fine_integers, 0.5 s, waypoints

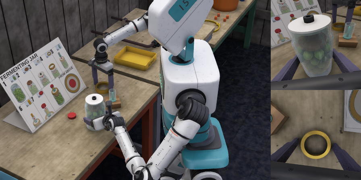R 424 -454 818, 0 0 -100, 71 -71 0, 112. L 447 -152 856, 43 -78 -46, -88 -48 0, 97. Base. Camera 277 1399 2129, -1 -81 -59, -100 3 -1
42354,-45400,81757,29003,12015,-16,11249,44743,-15207,85561,19817,-11721,12088,9742,0,0,0

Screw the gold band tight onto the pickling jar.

42345,-45399,81746,29005,12012,-3,8600,44757,-15238,85575,19829,-11746,12096,8800,-8,0,0
